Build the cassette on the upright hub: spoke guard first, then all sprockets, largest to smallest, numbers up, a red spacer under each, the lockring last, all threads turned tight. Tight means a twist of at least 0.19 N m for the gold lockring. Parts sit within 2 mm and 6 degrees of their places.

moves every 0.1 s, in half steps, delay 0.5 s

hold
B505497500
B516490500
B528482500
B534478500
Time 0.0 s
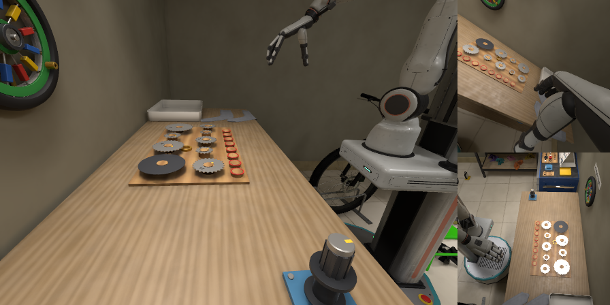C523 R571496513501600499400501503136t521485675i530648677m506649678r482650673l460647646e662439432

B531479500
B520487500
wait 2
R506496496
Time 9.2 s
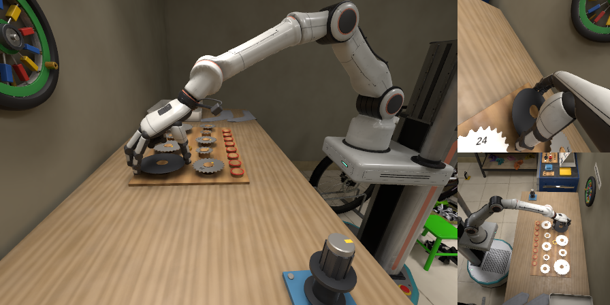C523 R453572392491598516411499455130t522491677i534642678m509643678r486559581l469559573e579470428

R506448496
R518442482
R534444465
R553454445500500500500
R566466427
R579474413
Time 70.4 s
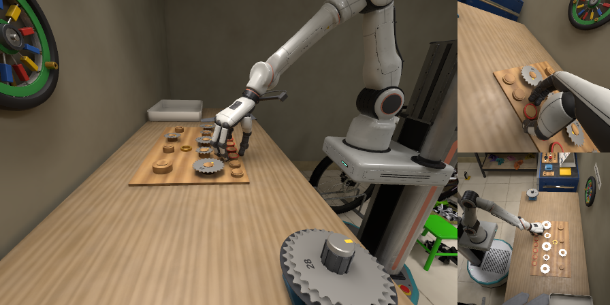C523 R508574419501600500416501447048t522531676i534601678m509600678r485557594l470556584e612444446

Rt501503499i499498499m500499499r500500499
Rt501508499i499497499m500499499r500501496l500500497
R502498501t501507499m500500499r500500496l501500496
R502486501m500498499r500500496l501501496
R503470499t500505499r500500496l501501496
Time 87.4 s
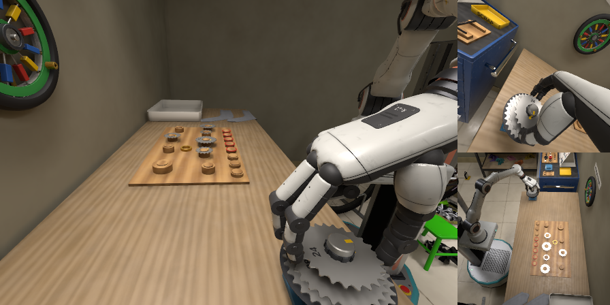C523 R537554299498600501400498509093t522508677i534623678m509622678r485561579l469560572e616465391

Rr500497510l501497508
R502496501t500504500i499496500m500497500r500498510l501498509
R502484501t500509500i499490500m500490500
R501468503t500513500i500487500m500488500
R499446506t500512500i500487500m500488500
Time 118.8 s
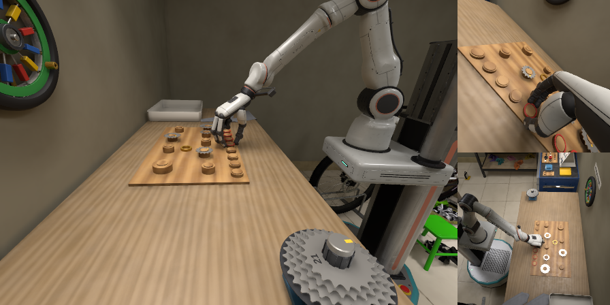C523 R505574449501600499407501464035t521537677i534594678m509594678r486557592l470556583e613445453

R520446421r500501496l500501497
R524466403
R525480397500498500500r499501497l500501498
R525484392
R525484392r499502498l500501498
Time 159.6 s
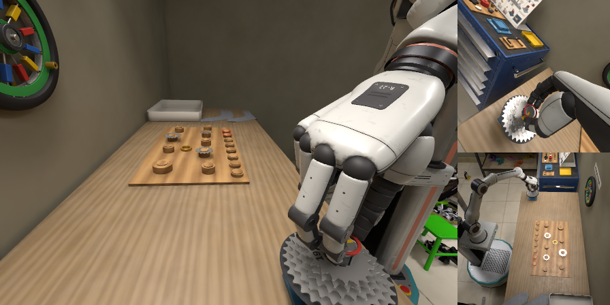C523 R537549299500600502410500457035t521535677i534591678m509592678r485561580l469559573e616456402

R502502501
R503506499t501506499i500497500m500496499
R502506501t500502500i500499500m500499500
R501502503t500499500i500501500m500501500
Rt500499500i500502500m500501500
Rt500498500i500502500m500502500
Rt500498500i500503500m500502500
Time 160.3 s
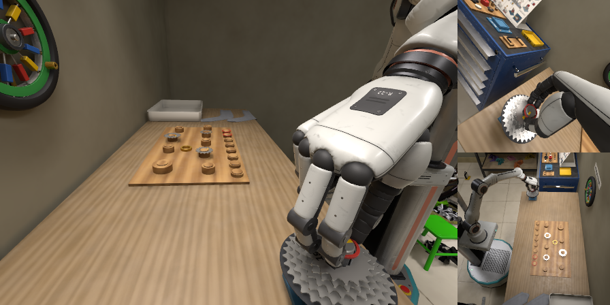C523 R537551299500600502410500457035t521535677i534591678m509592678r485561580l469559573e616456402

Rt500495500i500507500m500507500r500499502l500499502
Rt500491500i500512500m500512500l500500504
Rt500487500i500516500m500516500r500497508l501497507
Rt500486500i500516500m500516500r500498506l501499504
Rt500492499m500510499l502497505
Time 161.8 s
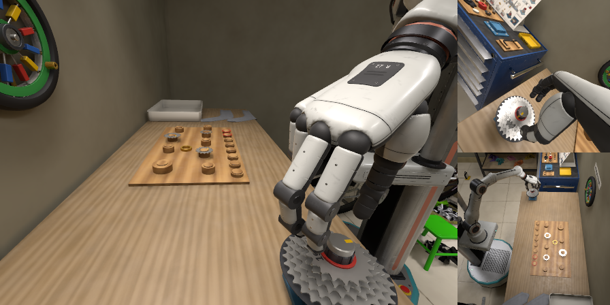C523 R535543302499600502410500457078t521516676i534616678m509616678r486558592l470555584e617454404

R433512619500506500500
R430512620499506502500
R431510618501506503500
R432510620502506501500
R432510620502506501500
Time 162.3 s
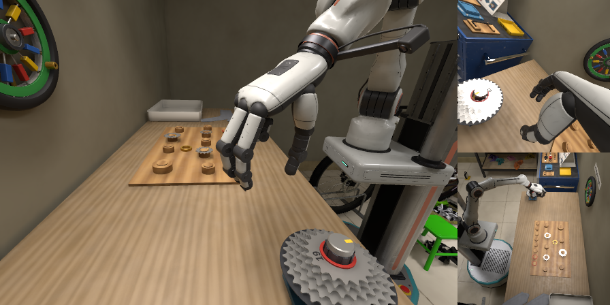C523 R517544333500600501408500460078t521516676i534616678m509616678r486558593l469555585e616448418

R434512621502506501500
R434512621501506503500
R431512622499506502500
R432512620500506500500
R432510620501506503500
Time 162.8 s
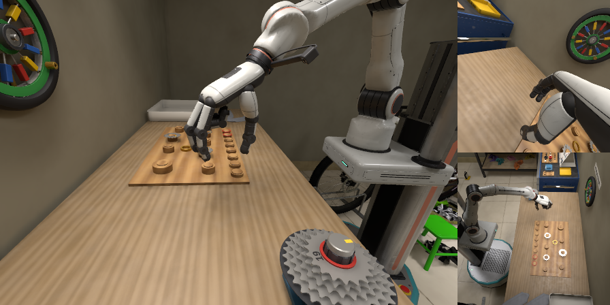C523 R498547365500600500406500465078t521516676i534616678m509616678r486558593l469555585e613447429

R434512621501506503500
R434512621501506503500
R432512620501506503500
R433510619501506503500
R434512621502506501500
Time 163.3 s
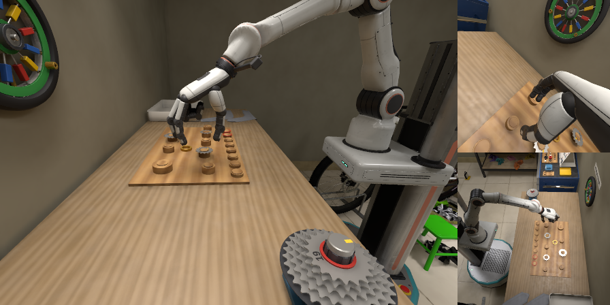C523 R480551397500600499405500470078t521516676i534616678m509616678r486558593l469555585e604449436

R435512618501506503500
R435514613501506503500
R441514605
R452522588501504503500
R465532565
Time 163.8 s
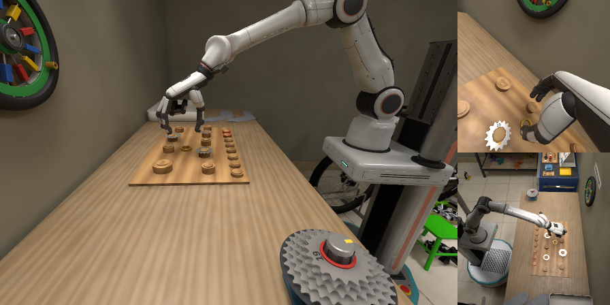C523 R461555430500600499403499474078t521516676i534616678m509616678r486558593l469555585e591456445

R478534538
R490530515501502503500
R500516500
hold
hold
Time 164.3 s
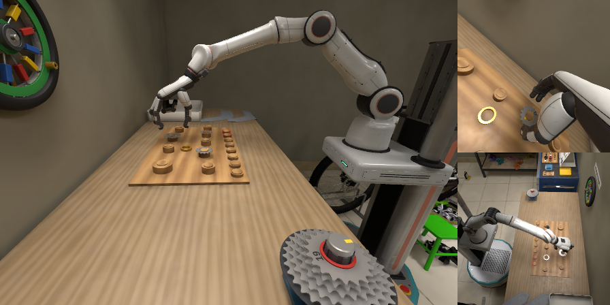C523 R445561458500600499402500478078t521516676i534616678m509616678r486558593l469555585e577470456

R503498499500500500500
hold
hold
R503506499
R503516499
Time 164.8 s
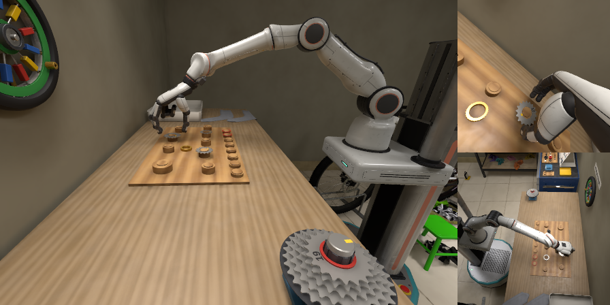C523 R443566461499600499402499479078t521516676i534616678m509616678r486558593l469555585e574474459

R501522498
R500518500
R502512501
R504508502
hold
hold
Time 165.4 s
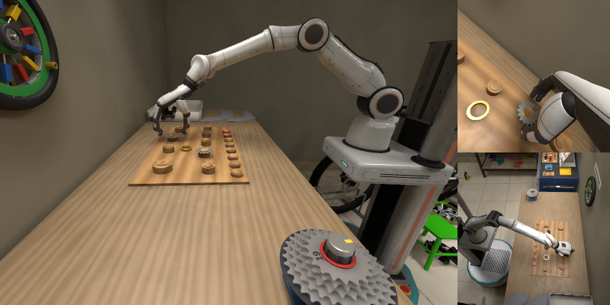C523 R443569461499600499402499479078t521516676i534616678m509616678r486558593l469555585e573475459

hold
Rt500505500i500496499m500496500
Rt500506500i500495499m500495500
Ri500495500m500495500
Rt500504500i500496500m500495500
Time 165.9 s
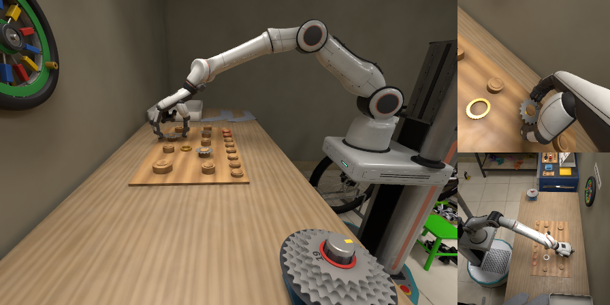C523 R443572461499600499402499479078t521516676i534616678m509616678r486558593l469555585e573476459

Rt500504500i500496500m500495500
Rt500499500i499500500m500495500
Rt501502500i499499500m499500500
Rt501506500i499498500m500499499r500500497l501501497
Rr500500496l501501496
Rt500507500i500497500m500497500r500500496
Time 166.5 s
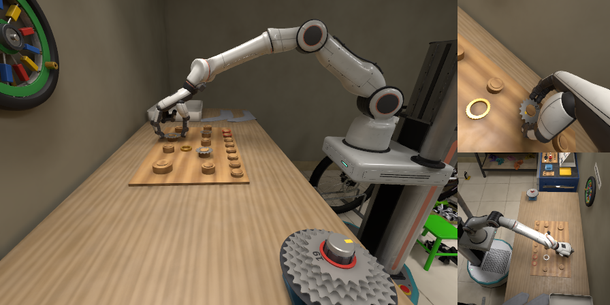C523 R443572461499600499402499479067t521522676i534610678m509610678r486558593l469555585e573476459

Ri500496500r500500496l501501496
Rr500501496
Rm500496499r500501496l501501497
Rm500497499r500501496l500501497
hold
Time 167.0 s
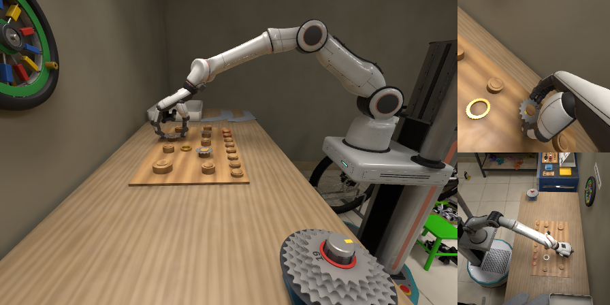C523 R443572461499600499402499479065t521523677i533610678m509609678r486558590l470556582e573476459

R503498499t500506499r500501497l500501497
R504500497
hold
hold
R502484501
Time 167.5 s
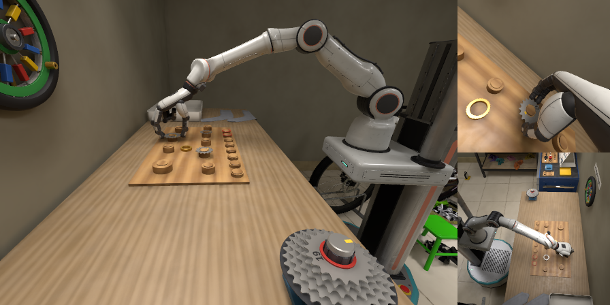C523 R443572461499600499402499479065t521523677i534610678m509608678r486558584l470558576e573476459

R503468499
R507448490500498500500
R519438474500494500500
R535440444500492500500
R555454413500490500500
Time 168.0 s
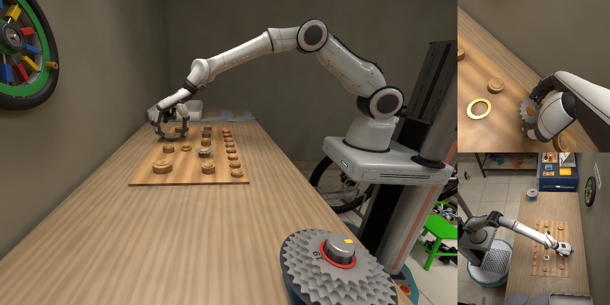C523 R443572461499600499402499479065t521523676i534610678m509609678r486559582l469558574e573476459

R565470391500488500500
R570480385500488500500
R571486383501488498500
R572488381499488497500
R572488381499488497500
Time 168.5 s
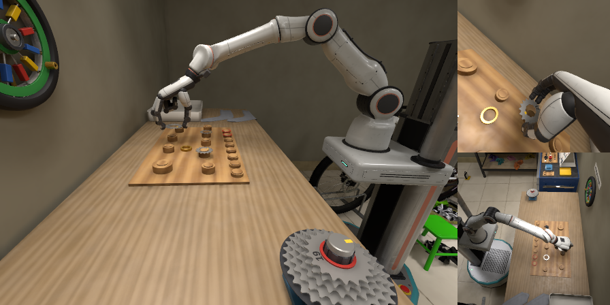C523 R448558452498600499403498475065t521523676i534610678m509609678r486559582l469558574e578469456

R574486382499486497500
R572484381498486499500
R573486379498486499500
R574486382499486497500
R571486388499488497500
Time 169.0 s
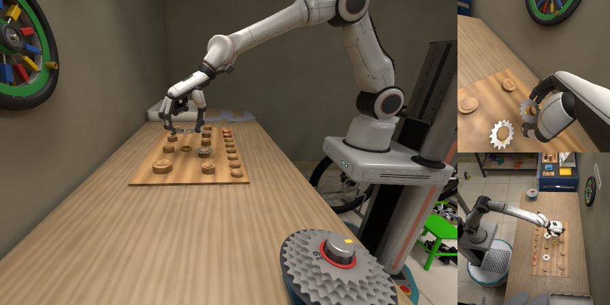C523 R467554421498600500407498464065t521523676i534610678m509609678r486559582l469558574e593455445

R572486381498486499500
R571486383498486499500
R573486384498486499500
R573484384498486499500
R572484386498488499500
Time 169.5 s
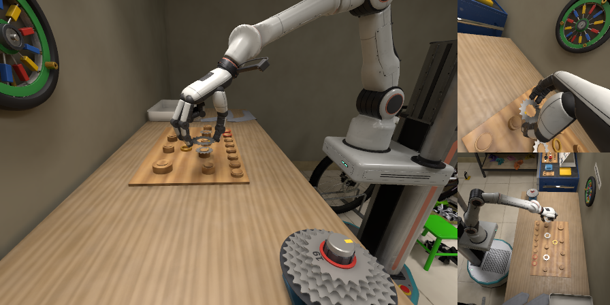C523 R486551388498600500412498453065t521523676i534610678m509608678r486559582l469558574e605448437

R570484385496488498500
R571486383496488498500
R572486386499488497500
R573486384498488499500
R572488386498488499500
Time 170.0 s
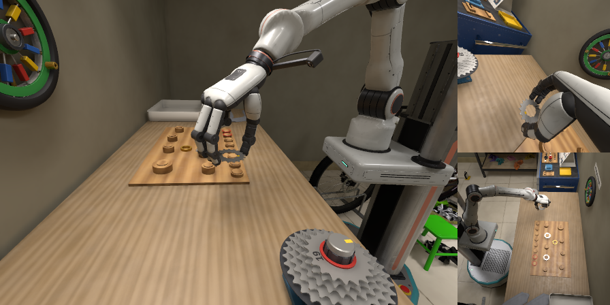C523 R505547356498600500418498442065t521523676i534610678m509608678r486559582l469558574e613446430

R570492389498488499500
R563494399498488499500
R551502420497490501500
R541508437497492501500
R525516461496494498500
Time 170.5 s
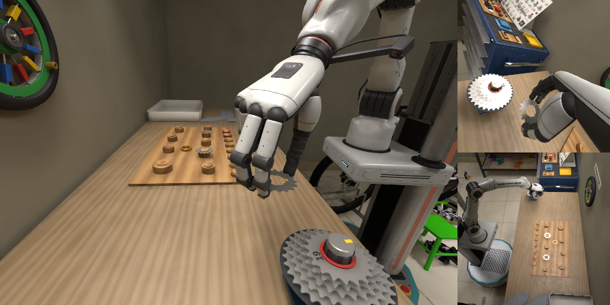C523 R524544324499600500425499434065t521523676i534610678m509608678r486559582l469558574e616448420

R510518485
R503512499
hold
hold
hold
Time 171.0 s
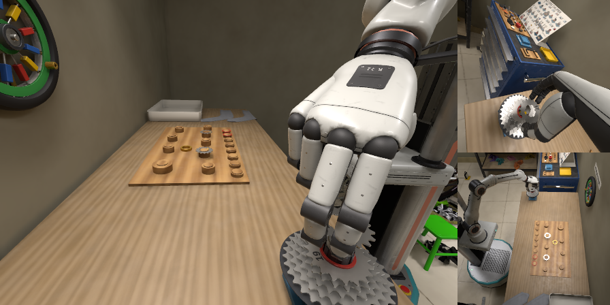C523 R538545300498600500431499427065t521523676i534610678m509609678r486559582l469558574e616452409

hold
hold
R499496502
R498496504t499506500r499501499
hold
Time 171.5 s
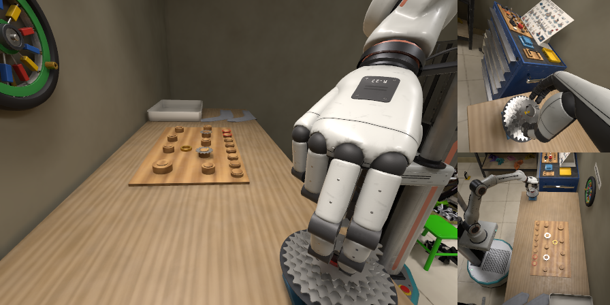C523 R538547299499600499432499427065t521523676i534610678m509608678r486559582l469558574e615453408

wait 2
R499502502499506497500
R497506501500510496500
R497508501499508497500
R499506502
R501506503
